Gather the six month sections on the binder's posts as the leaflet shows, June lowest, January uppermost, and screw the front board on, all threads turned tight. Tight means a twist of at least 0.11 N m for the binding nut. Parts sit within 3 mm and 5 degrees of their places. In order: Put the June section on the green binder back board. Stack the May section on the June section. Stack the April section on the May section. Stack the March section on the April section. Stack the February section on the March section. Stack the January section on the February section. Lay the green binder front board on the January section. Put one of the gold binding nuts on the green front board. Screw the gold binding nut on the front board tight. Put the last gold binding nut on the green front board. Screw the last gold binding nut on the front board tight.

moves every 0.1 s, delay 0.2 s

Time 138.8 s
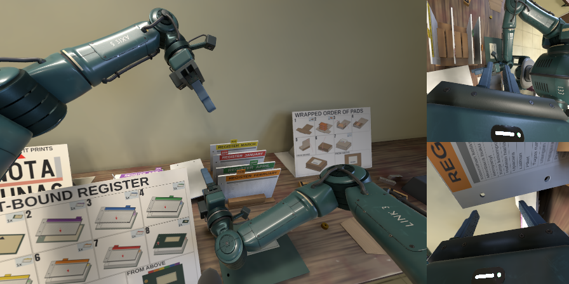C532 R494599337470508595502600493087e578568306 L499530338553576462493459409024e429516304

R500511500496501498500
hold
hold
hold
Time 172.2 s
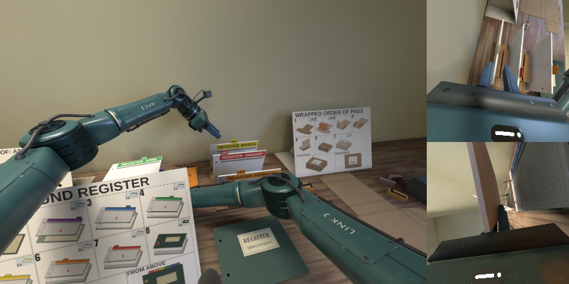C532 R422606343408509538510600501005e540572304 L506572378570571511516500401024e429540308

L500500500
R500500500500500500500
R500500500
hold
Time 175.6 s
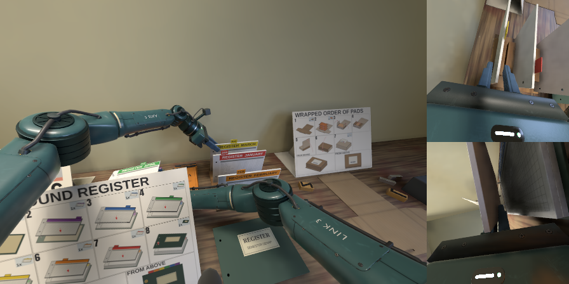C532 R420612344409516537516599498005e537573303 L506589378569571512517500401024e429535308

R500500500
R500500500500500500538 L500500500500500500476
hold
hold
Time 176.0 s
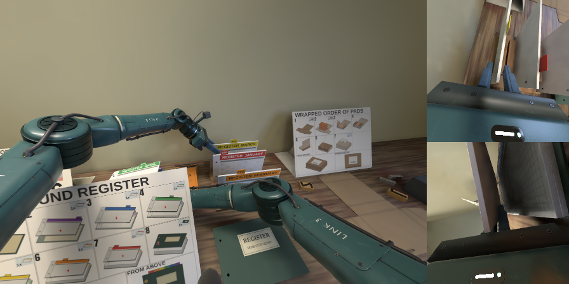C532 R420612344409516537517599498010e537573303 L506590378569571512517500401020e429536308

hold
hold
hold
hold
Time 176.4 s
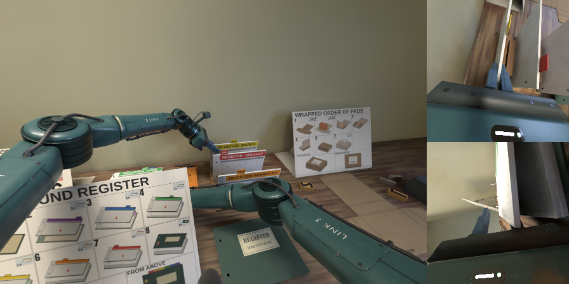C532 R420612344409516537517599498043e537573303 L506590378569571512517500401005e429536308

hold
R503500497 L500494500
R507500494 L500488500
R512500491 L500479500
R514500489 L500474500
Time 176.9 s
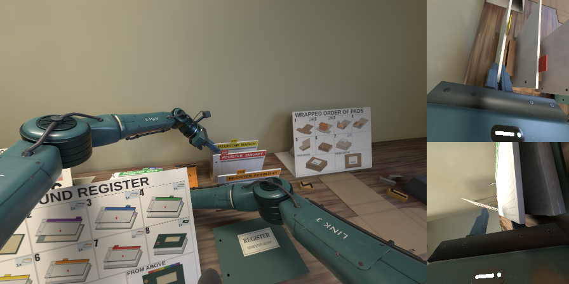C532 R422612342409516537517599498043e539572304 L506588378569571512517500401005e429535308

R517500487 L500470500500501498500
R518498486499500500500 L499469499e498484496
R520489489 L498469498500500498500
R521477494500499500491 L497470497500500497500
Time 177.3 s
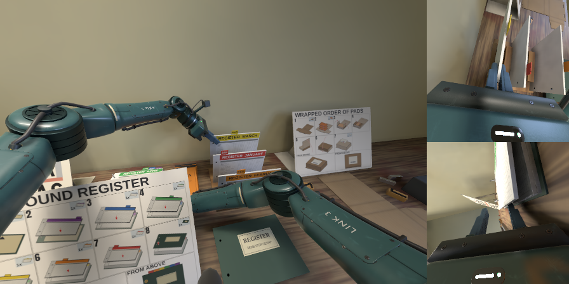C532 R427612338409516537517599498043e544570306 L505577377570570511516499401005e429531308

R525473497 L496471497499500497500
R529473498501499501500 L496472497499500497500
R531474499502501502500 L496473496499501497500
R530475501503502501500 L495474494498501498500
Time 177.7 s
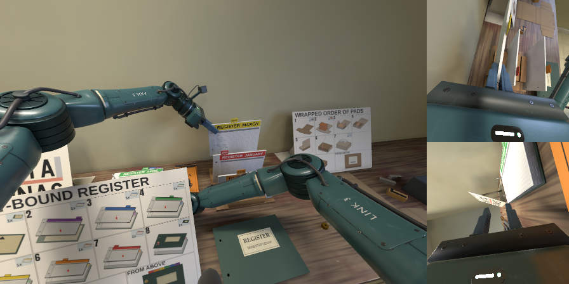C532 R439601335408516536516599498034e558558311 L504563376573568511516498401005e427523305

R528472501504502500500 L494475494498501498500
R526469503505503500500e524473500 L495476493498501497500
R523467506506502499500e522473498 L494478492498501497500e494490495
R521467509506501498500e521473496 L493479491498501498500e493488495
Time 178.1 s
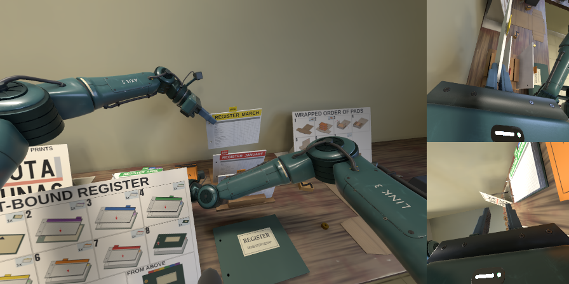C532 R452588336410513541516599503034e569546312 L501551373575566507514495401005e424519304

R521465511507500499500 L494480490497501498500
R522467509509498499500 L494483488496502498500
R524468504511497500500 L493485487496502498500
R526471497512497500500 L493487486496502498500
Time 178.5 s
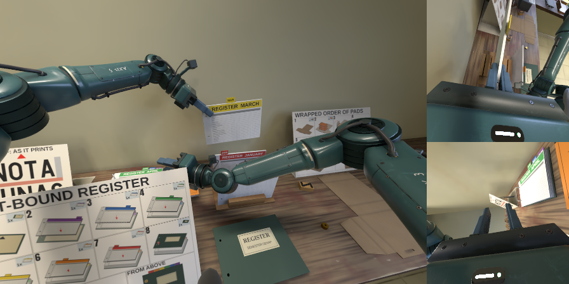C532 R462574340410511542518597514034e580536309 L499544369577564503512490401005e421516302

R529475491513498501500 L494489484496503498500
R532480486514498501500 L494490483495503499500
R534486483515498502500 L494492482494503499500
R535491480516499503500 L494494481494503499500
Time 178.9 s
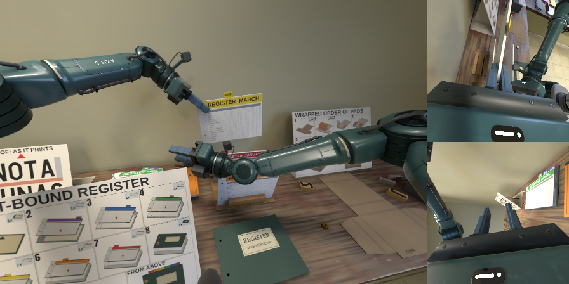C532 R475563337408502540517593533034e594532303 L496539362578562496508484402005e417514299

R535497479517500503500 L494496480494504499500
R536502479517500503500 L494497479494504499500
R536507480517500504500 L495498479494504500500
R535510480518501504500 L495499479494504500500
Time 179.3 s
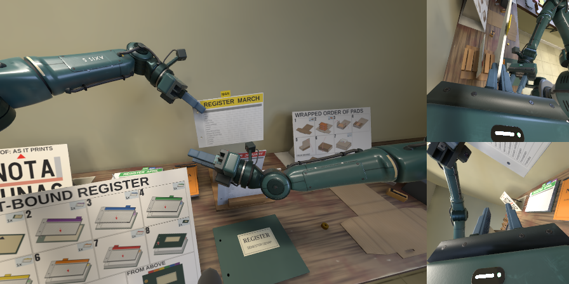C532 R490562329408489539514582556034e610538294 L493537353578561486503475403005e413514297

R534513482518501504500 L495501478494504500500e490497493
R533515484517501504500e520520475 L495503478495504500500
R531515486516501504500e519522474 L495505478495504501500
R529515488515502504500e514521477 L496506479494504501500
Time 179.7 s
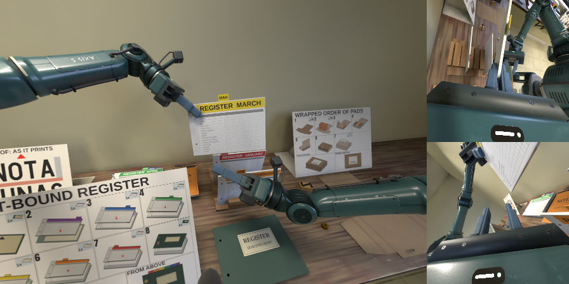C532 R504566321410476536511567573034e618544285 L491537345577560478498468405005e410513295

R525513491514502503500e509514483 L496507480495504501500
R522510493513501503500 L496509481496504501500
R518507495510501503500 L497508484497503501500
R513506496507501502500 L498507488497502501500
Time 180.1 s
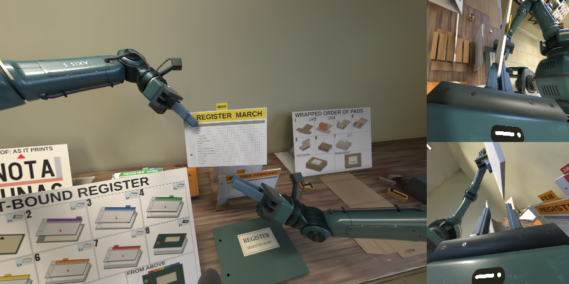C532 R516572316412465532511550586034e625552275 L490540336574559469493461408005e406514293

R507503498504500501500 L499503494
L500501498
hold
hold
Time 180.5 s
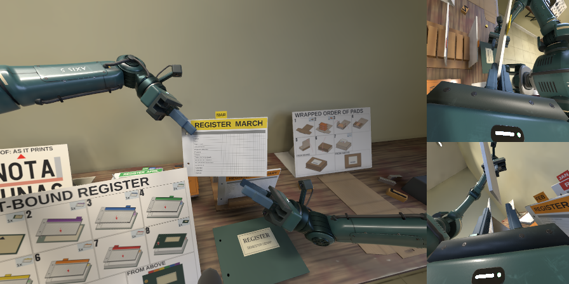C532 R521574315413460528510542590034e626554273 L489542332573559465491458410005e403515292

hold
R493496503500499499494
R487492507500499498488
R483487509500499498500
R484484509
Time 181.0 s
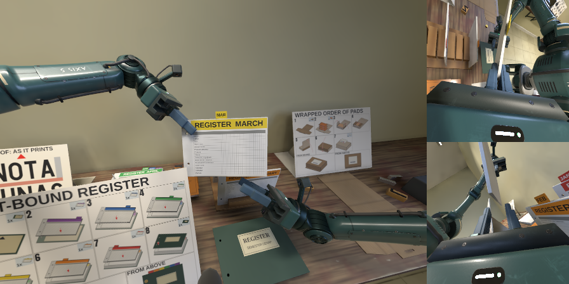C532 R518572316412461528510542590022e625554275 L489542332573559465491458410005e403515292

R486485508
R489488506
R494493504
hold
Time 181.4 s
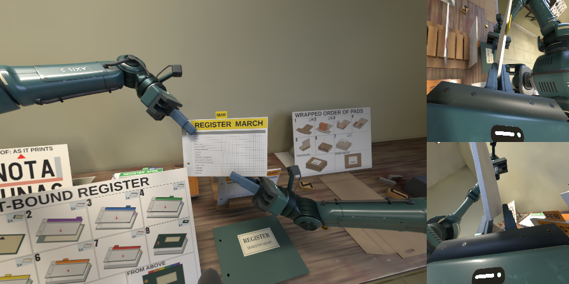C532 R512566320412461527509542590022e623553278 L489542332573559465491458410005e403515292

hold
R501500500500500500478
hold
hold
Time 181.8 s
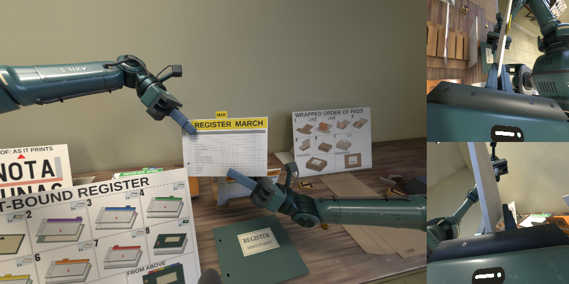C532 R511565320412461527509542590019e622553279 L489542332573559465491458410005e403515292

hold
hold
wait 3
L500500500500500500519
hold
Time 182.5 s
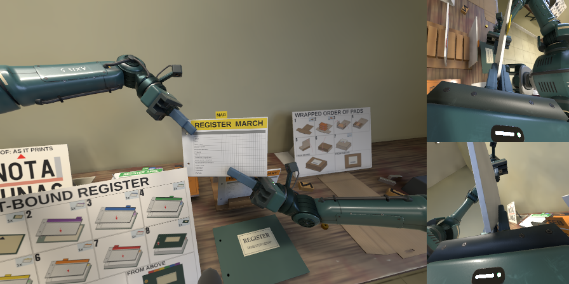C532 R511565320412462527510542590005e622553279 L489542332573559465491458410005e403515292

hold
hold
hold
hold
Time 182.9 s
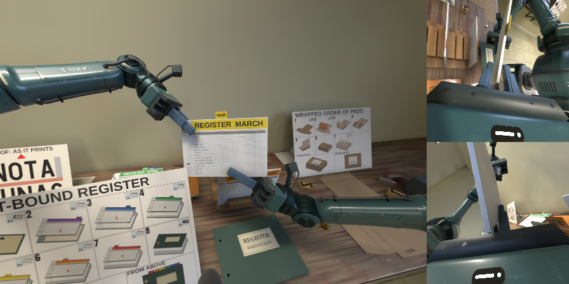C532 R511566320412462527510542590005e622553279 L489542332573559465491458410024e403515292

L500495502
L500486506
L500477510
L500472513
R497498501498500500500 L499473513500500501500
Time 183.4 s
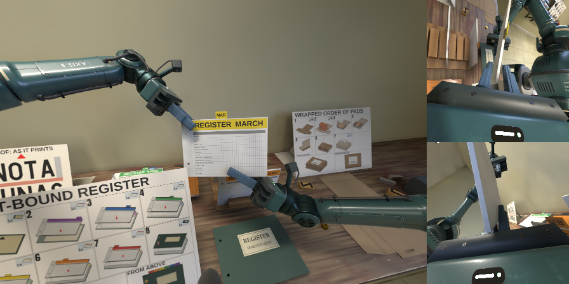C532 R511565320412462527510542590005e622553279 L489537334573559465491458410024e406513293

R493496503495499500500 L499477511501499502500
R489492505492499500500 L499481507503499503500
R486489508489499500500 L499486504504499504500
R482488509487498501500 L499491503504498505500
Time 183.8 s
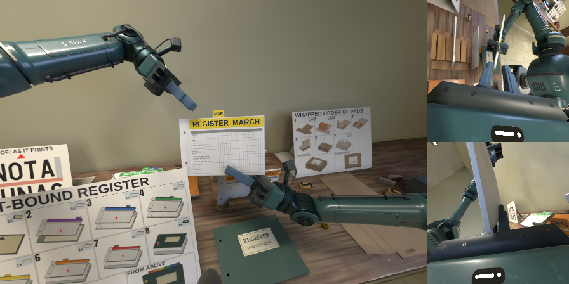C532 R509564322412464529509549587005e622552280 L488527339571562467493459409024e412509294

R479488511485498501500 L500495502504498506500
R477488513483498501500e487494516 L501499500505498507500e505487494
R475489515482498501500 L502502499506498507500
R473491517482498501500 L502505499506498507500
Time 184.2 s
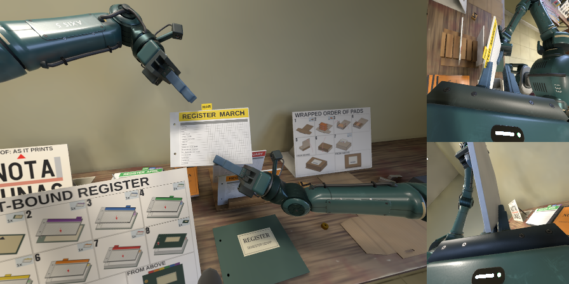C532 R500558327411470535506567574005e617550286 L488524340566570473499465406024e414504293

R472493518482499501500 L503507499505498508500
R471496518482499501500 L505509499505498508500
R469500518482500501500 L507512498506498507500
R468504518483500502500 L507514498506498507500
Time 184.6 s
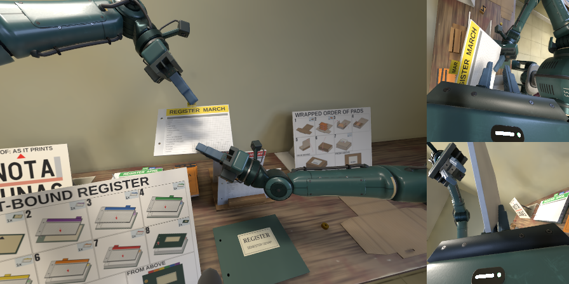C532 R487555334411479540503585552005e608549295 L490527339558579481505473404024e415500291

R468509516483501502500 L508516498505498507500
R469514514484502502500 L510518499505498507500
R470518511486502501500 L512519498506498506500
R471522507487502502500 L513521498505498505500e507493498
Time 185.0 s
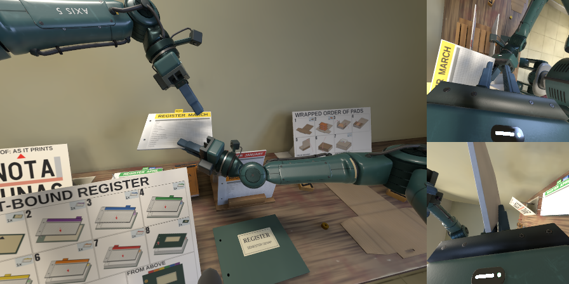C532 R473558341412487545500596528005e595548304 L494533338550586490511482402024e417498289

R472526503488502502500 L514524498505498505500
R473530499490502502500 L515525498505498504500
R475532494493501502500 L516526498504499503500
R476534492496499502500 L516527498504499503500
